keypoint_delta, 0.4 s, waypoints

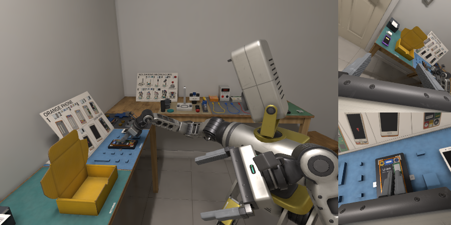R -273 507 964, -72 69 7, 9 0 100, 5. L 70 288 330, -88 42 21, 1 -43 90, 110. Camera 1322, -1 34 94, 100 2 0

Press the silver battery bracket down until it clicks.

R502480535502506459509507539 L498500501500500500500500500
